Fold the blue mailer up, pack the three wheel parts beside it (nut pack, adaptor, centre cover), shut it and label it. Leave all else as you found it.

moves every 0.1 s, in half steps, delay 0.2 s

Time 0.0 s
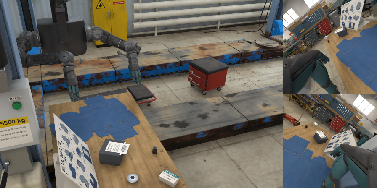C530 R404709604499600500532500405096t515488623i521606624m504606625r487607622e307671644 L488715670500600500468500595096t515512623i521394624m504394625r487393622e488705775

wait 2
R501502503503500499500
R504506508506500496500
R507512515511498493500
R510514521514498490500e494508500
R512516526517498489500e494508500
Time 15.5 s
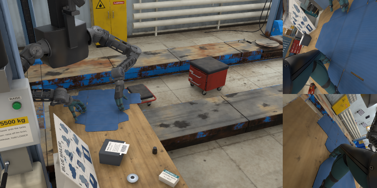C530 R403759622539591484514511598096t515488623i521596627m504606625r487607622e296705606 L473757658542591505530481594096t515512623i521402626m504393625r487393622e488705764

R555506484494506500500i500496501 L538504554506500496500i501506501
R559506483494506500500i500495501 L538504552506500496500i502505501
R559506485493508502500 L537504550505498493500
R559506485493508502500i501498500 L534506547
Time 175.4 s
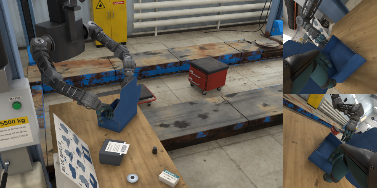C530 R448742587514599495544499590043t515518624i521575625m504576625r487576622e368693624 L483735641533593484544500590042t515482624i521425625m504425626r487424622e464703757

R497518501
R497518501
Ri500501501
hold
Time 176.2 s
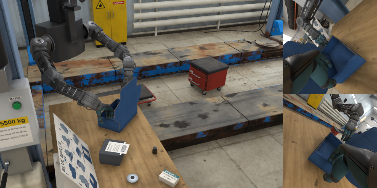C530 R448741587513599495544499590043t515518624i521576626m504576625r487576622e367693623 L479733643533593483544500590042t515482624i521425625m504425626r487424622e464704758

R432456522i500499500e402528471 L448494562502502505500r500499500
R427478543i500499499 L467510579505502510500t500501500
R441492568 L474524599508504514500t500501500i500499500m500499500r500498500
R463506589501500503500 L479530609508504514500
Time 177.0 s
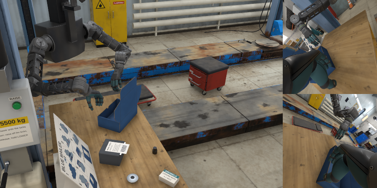C530 R430733614511599493544501590043t515518624i521575625m504576625r487576622e336706619 L460737680520597489547501588046t515483624i521423625m504423626r487422622e467714791

R490520603 L479526605508502514500t500501500
R489520605 L478528607510502514500t500502500i500499500m500499500r500498500
R490518603504498501500e483516511 L479526605510502514500t500501500
R493514576 L479526603510504514500i500498500m500498500
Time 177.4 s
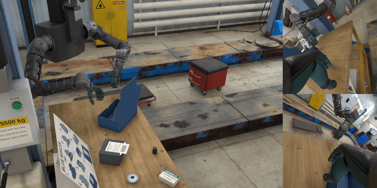C530 R428737637511599494544501590043t515518624i521575625m504576625r487576622e330711622 L455743703510599494548500587048t515485624i521422625m504422626r487421622e465713813

R498506533 L479526603510504514500t500501500
L483518575507502511500
L492508533
hold
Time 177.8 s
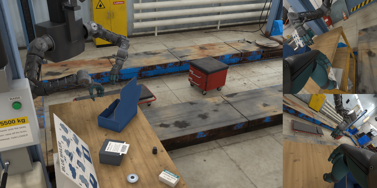C530 R427739647510599495543500590043t515518624i521575625m504576625r487576622e329712623 L450748724501600500550500586051t515486624i521420625m504420626r487420622e460705832

hold
hold
R499498502 L500498500
R500492500e498492499 L500492500e503490499
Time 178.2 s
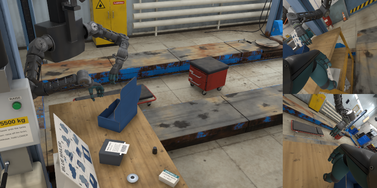C530 R427739647510599495543500590043t515518624i521575625m504576625r487576622e329712623 L450748724500600500550500586051t515486624i521420625m504420626r487420622e460705833

R501484498e498484499 L501484498e503480499
R501476498e498476499 L501476498e500474500
R500470500e497470501 L500470500e500468500
R500462500e498462499 L499462502e500462500
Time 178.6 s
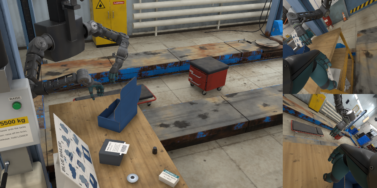C530 R427736647511599495543500590043t515518624i521575625m504576625r487576622e329709623 L450745724500600500550500586051t515486624i521420625m504420626r487420622e461701833

R500456500e498458499 L500456500e500458500
R500450500e501456498 L500450500e503456499
R500452500e501458498 L500452500e503458499
R500458500e500462500 L502458501e500462500
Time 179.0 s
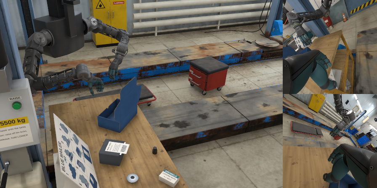C530 R427726647510599495543500590043t515518624i521575625m504576625r487576622e329700623 L449735724500600500550500586051t515486624i521420625m504420626r487420622e461692833

R500460500e499462502 L500462500e500462500
R500460500e498460499 L500462500e500460500
R500462500e498460499 L500462500e500460500
R500462500e498460499 L500460500e500460500
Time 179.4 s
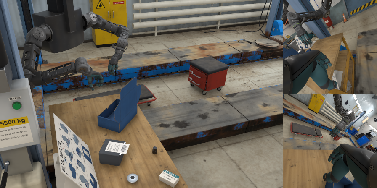C530 R427717647510599495543500590043t515518624i521575625m504576625r487576622e329692623 L449726724500600500550500586051t515486624i521420625m504420626r487420622e461684833

R500462500e499462502 L500462500e500460500
R500458500e499460502 L500460500e500460500
R502460501e498458499 L500460500e500460500
R500458500e498458499 L500458500e500460500
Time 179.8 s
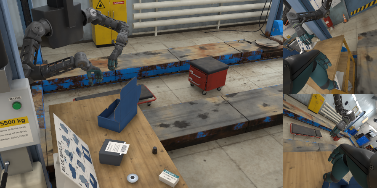C530 R427708647510599495543500590043t515518624i521575625m504576625r487576622e329683623 L449717724500600500550500586051t515486624i521420625m504420626r487420622e461675833

R500460500e497460501 L500458500e500460500
R500460500e497460501 L500460500e500458500
R500460500e500460500 L500458500e500458500
R500458500e498460499 L502460501e500460500
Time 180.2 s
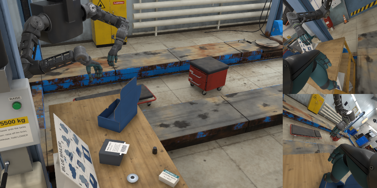C530 R427699647510599495543500590043t515518624i521575625m504576625r487576622e329674623 L449708724500600500550500586051t515486624i521420625m504420626r487420622e461666833

R500460500e498460499 L500462500e500460500
R500460500e500460500 L500460500e500460500
R500460500e499460502 L500458500e500460500
R500458500e500460500 L500458500e500458500
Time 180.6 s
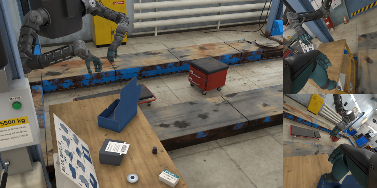C530 R427690647510599495543500590043t515518624i521575625m504576625r487576622e329665623 L449699724500600500550500586051t515486624i521420625m504420626r487420622e461657833

R500462500e498460499 L500462500e500460500
R500462500e498460499 L500462500e500462500
R500460500e500460500 L500460500e500460500
R500460500e499460502 L500460500e500460500
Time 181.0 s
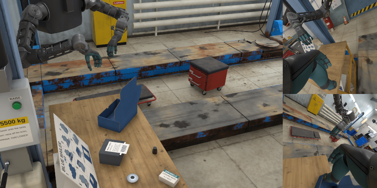C530 R427682647510599495543500590043t515518624i521575625m504576625r487576622e329656623 L450690724500600500550500586051t515486624i521420625m504420626r487420622e461648833

R500460500e499460502 L500460500e500458500
R500458500e500458500 L500458500e500458500
R500458500e500458500 L500456500e500458500
R500458500e498458499 L500458500e500458500
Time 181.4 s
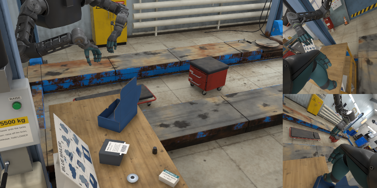C530 R427672647510599495543500590043t515518624i521575625m504576625r487576622e329647623 L450681724500600500550500586051t515486624i521420625m504420626r487420622e461639833

R500458500e498458499 L500460500e500458500
R500462500e497460501 L500464500e500460500
R500470500e497462503 L500470500e498462499
R500480500e497470501 L500478500e498470499
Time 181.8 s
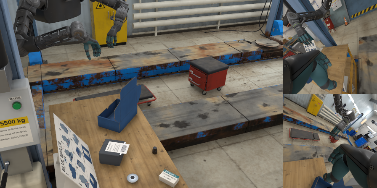C530 R427663647510599495543500590043t515518624i521575625m504576625r487576622e329638623 L450672724500600500550500586051t515486624i521420625m504420626r487420622e461630833

R500486500e497484501 L500486500e500484500
Re500496500
hold
hold
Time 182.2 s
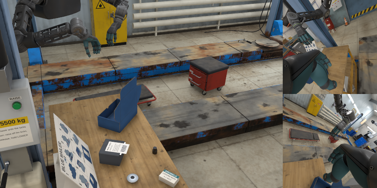C530 R427660647510599495543500590043t515518624i521575625m504576625r487576622e329634623 L450669724500600500550500586051t515486624i521420625m504420626r487420622e461626833

B501500502
L500498500 B502499508
B504497517
B506495527
B509493536
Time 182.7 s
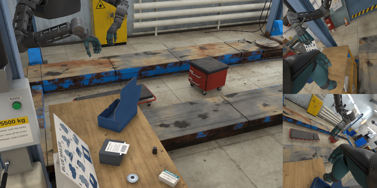C530 R429660647511599496541500591043t515518624i521575625m504576625r487576622e333634622 L450669725500600500549500587051t515486624i521420625m504420626r487420622e459626835

B511492544
B512490552
B512488560
R500500500 B513486566
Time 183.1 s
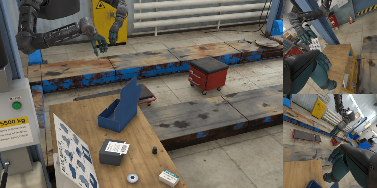C530 R442660651511599497531500595043t515518624i521575625m504576625r487576622e351634614 L454669731500600500538500592051t515486624i521420625m504420626r487420622e448626842

B514485571
B514484575
B513483578
B512482580
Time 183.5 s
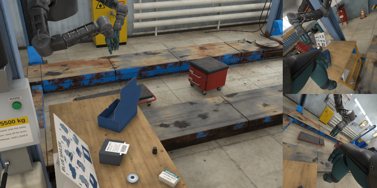C530 R462660662511599499510500599043t515518624i521575625m504576625r487576622e381634607 L457669743500600500519500598051t515486624i521420625m504420626r487420622e428626850

B510481580
B508482580
B507483578
B506484575
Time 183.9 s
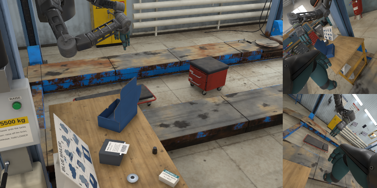C530 R479660680511599502486500599043t515518624i521575625m504576625r487576622e414634607 L455669757500600500494500600051t515486624i521420625m504420626r487420622e400626854

B504484572
B503486567
B502488561
B501490553
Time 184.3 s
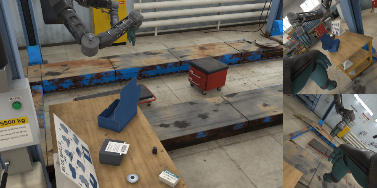C530 R489660700510599504464500593043t515518624i521575625m504576625r487576622e441634614 L447669769500600500472500596051t515486624i521420625m504420626r487420622e373626852

B501492546
B500494538
B499495529
B500497519
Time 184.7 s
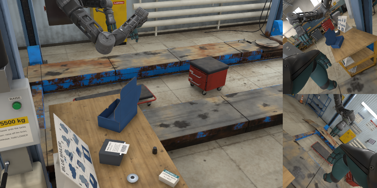C530 R492660715510599506450500587043t515518624i521575625m504576625r487576622e456634622 L440669778500600500457500590051t515486624i521420625m504420626r487420622e355626848

B501498509
B500498502
B499495500
B499491500
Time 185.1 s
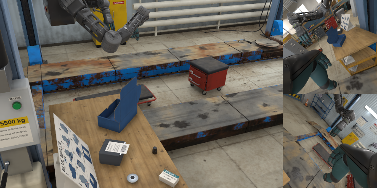C530 R492660720509599506446500584043t515518624i521575625m504576625r487576622e460634624 L437669780500600500453500588051t515486624i521420625m504420626r487420622e351626846

B499485500
B499480500
B498475500
B497471500
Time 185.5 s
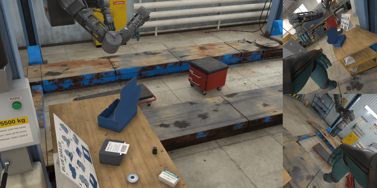C530 R493660716509599506446500584043t515518624i521575625m504576625r487576622e462634618 L439669775500600500453500588051t515486624i521420625m504420626r487420622e353626841

B497467500
B498462500
B497458500
B496454500
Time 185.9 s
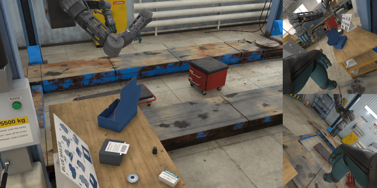C530 R497660703509599506446500584043t515518624i521575625m504576625r487576622e467634605 L443669763500600500453500588051t515486624i521420625m504420626r487420622e357626827

B496451499
B496447499
B496443500
B496440500
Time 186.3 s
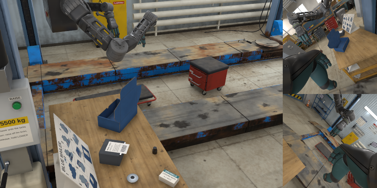C530 R504660683509599506446500584043t515518624i521575625m504576625r487576622e473634584 L450669743500600500453500588051t515486624i521420625m504420626r487420622e365626807

B495438500
B495436500
B495433499
B495431499
